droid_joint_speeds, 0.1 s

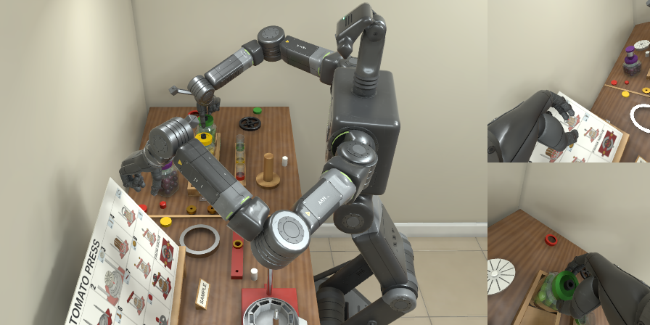R joints 91 39 -108 85 67 -101 137, 512 -321 136, 0 0 -100, 2 -100 0, 52, tips 15 13 125, 24 80 125, 6 81 125, -11 43 56, -22 42 51. L joints 97 65 -68 93 89 -81 9, 498 349 388, 0 0 -100, -94 34 0, 26, tips 14 -26 124, 24 -67 125, 6 -67 125, -10 -40 66, -22 -39 60. Torso joints 386. Base. Camera 132 1196 1191, 12 -77 -63, -99 -15 0

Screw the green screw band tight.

[0.00, 0.00, 0.00, 0.00, 0.00, 0.00, 0.00, 0.62, 0.000, 0.000, 0.000, 0.000, 0.000, 0.000, 0.000, 0.000, 0.000, 0.000, 0.000, 0.000, 0.000, 0.000, 0.000, 0.00, 0.00, 0.00, 0.00, 0.00, 0.00, 0.00, 0.73, 0.000, 0.000, 0.000, 0.000, 0.000, 0.000, 0.000, 0.000, 0.000, 0.000, 0.000, 0.000, 0.000, 0.000, 0.000, 0.000, 0.000, 0.000, 0.00]
